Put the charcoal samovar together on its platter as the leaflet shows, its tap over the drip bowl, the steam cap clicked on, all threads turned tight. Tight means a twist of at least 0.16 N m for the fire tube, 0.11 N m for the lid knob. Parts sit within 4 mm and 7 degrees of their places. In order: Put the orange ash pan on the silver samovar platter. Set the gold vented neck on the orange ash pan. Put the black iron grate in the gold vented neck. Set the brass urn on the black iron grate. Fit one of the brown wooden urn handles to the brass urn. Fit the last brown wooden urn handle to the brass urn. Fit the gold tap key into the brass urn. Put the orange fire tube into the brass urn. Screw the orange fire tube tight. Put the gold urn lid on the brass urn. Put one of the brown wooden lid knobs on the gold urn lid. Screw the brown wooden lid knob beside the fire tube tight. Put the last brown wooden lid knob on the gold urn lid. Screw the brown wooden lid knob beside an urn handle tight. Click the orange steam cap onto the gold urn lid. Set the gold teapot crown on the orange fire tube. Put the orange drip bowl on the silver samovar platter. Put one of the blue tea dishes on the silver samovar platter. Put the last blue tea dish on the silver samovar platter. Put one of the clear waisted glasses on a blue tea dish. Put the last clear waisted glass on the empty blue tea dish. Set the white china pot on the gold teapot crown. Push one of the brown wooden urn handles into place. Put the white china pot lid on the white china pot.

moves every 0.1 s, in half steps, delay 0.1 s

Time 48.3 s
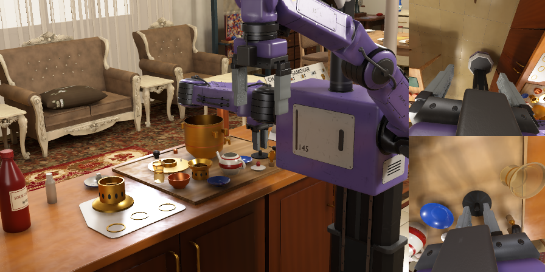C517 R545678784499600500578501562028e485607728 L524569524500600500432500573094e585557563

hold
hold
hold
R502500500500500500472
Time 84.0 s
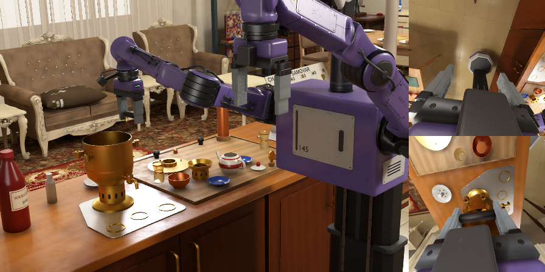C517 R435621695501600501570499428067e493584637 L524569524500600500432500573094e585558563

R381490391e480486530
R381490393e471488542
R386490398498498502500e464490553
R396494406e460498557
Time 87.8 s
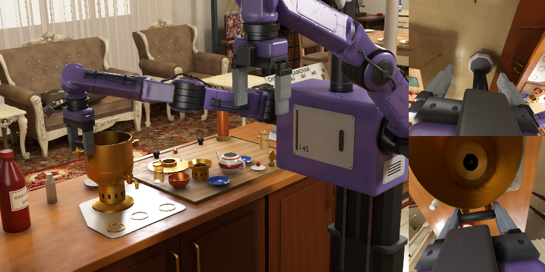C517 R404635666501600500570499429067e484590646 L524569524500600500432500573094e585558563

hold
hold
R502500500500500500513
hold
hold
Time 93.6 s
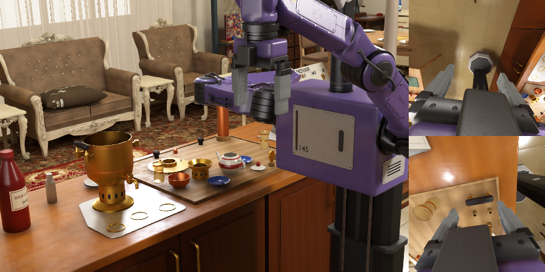C517 R572665781500600500567500426084e498608741 L524569524500600500432500573094e585558563

hold
R504508500
R510522499
R514538499
R512552499
R508554499500502500500
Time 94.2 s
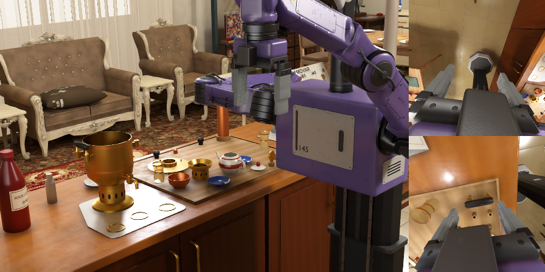C517 R573667781500600500567500426084e499609741 L524569524500600500432500573094e585558563

R504554500
R502544500
R500534500
R500522498
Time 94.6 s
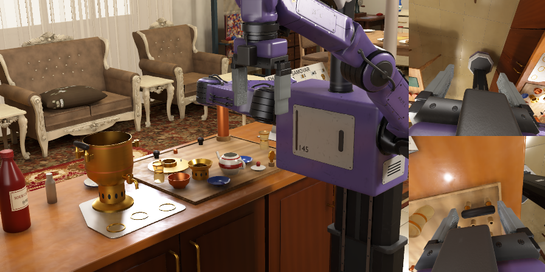C517 R574675781500600500567500425084e500610742 L524569524500600500432500573094e585558563

R500512500
hold
R500502500500500500495
hold
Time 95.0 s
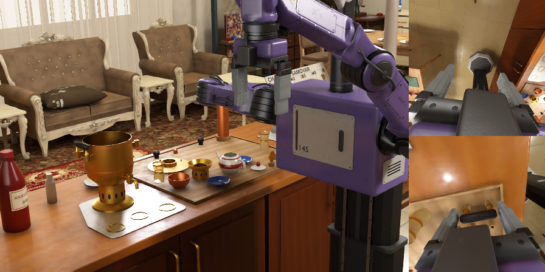C517 R574678781500600500567500425084e500610742 L524569524500600500432500573094e585558563

R500500500500500500495
hold
R500498500500500500495
hold
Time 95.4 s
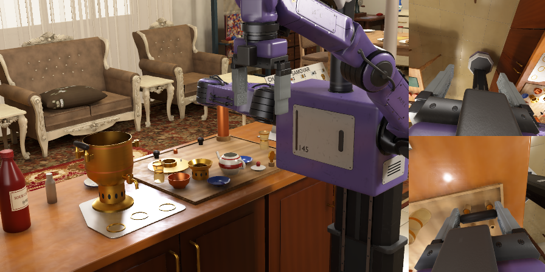C517 R573678781500600500567500425074e500610742 L524569524500600500432500573094e585558563

R500498500500500500495
hold
R500500502500500500495
hold
R500500500500500500495
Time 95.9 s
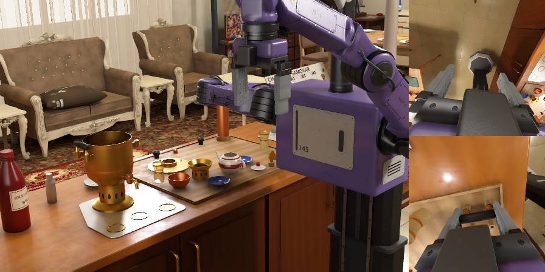C517 R574678781500600500567500425067e500610742 L524569524500600500432500573094e585558563

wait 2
R500480500
R500458500
R496434498
R490422495
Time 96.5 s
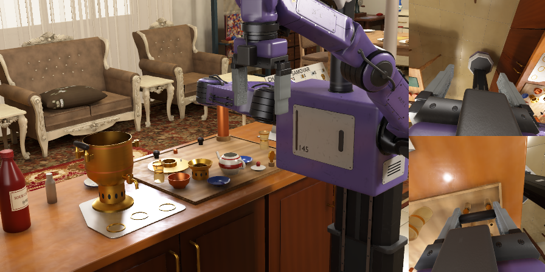C517 R574675781500600499567499425067e500610742 L524569524500600500432500573094e585558563

R468428480
R443442466
R414452448500498500500
R393458434
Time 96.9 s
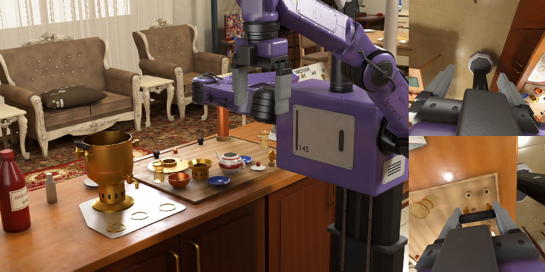C517 R568664778500600500567500425067e496608739 L524569524500600500432500573094e585558563

R380456425
R374456421
R372456422
R372456422498498502500
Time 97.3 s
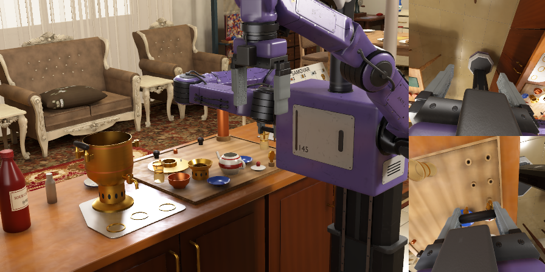C517 R550658767501600501567500426067e482603723 L524569524500600500432500573094e585558563

R372456422
R372456422
R372456422e479476327
R372454422e495480326
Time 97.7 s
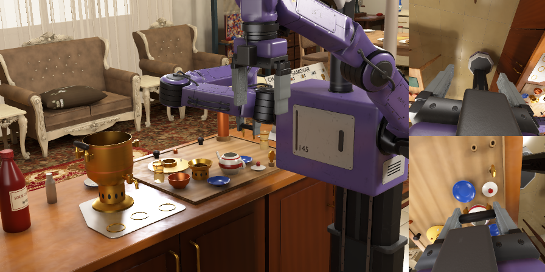C517 R530651755500600501568500427067e473598698 L524569524500600500432500573094e585558563

R374454421e511482331
R374454421e526480336
R372454422498498500500e540476346
R372454424e549476358
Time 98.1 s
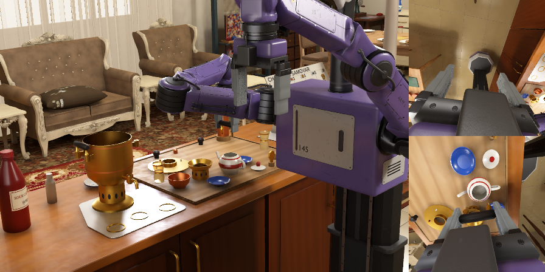C517 R511644743500600501568500426067e473595671 L524569524500600500432500573094e585558563

R370454424e558470371
R370454424500498502500e564468389
R370454422e565468405
R372454422e562468421
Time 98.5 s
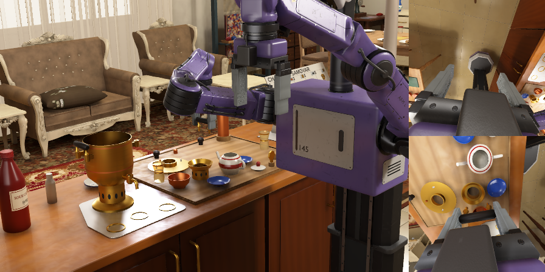C517 R491637731501600500569500427067e481591650 L524569524500600500432500573094e585558563

R370454422e556470440
R370454422e551466454
R370454422498498502500e542466469
R370454422e535464479
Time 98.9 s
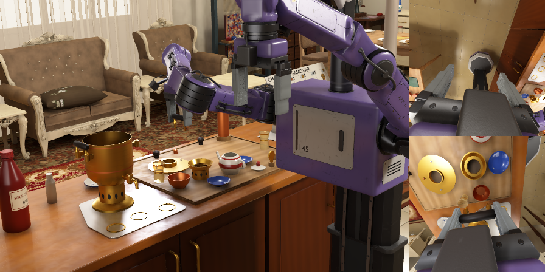C517 R472630719501600501569500427067e490587639 L524569524500600500432500573094e585558563

R370454422e525464492
R370454424e518464501
R376456427e509468509
R387462432500498502500e501472516
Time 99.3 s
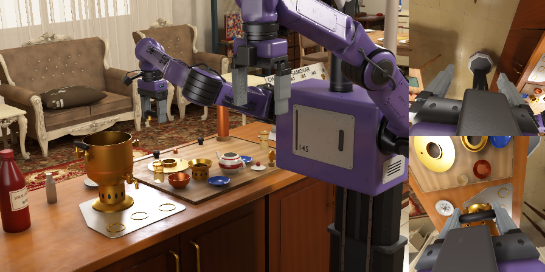C517 R452623707501600500569500428067e495582636 L524569524500600500432500573094e585557563

R408482445e497486512
R433506461
R460522477
R479526490
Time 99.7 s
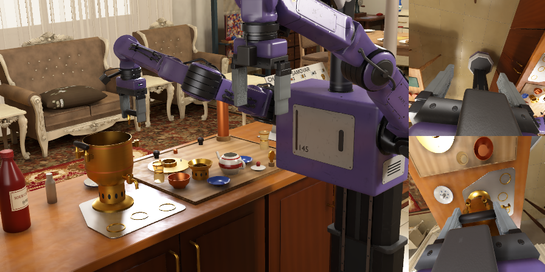C517 R438621699500600501570500428067e495579638 L524569524500600500432500573094e585558563

R492520497
hold
hold
hold
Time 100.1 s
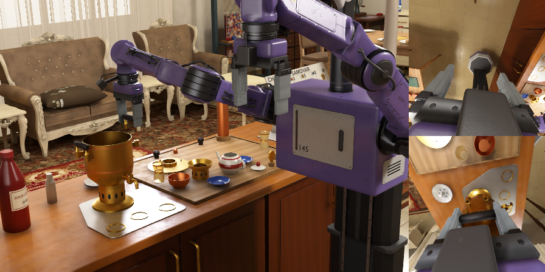C517 R436624698500600500570500429067e494580638 L524569524500600500432500573094e585558563

hold
R500502500
R500506500
R500510500500502500500
R500512500
R500514500
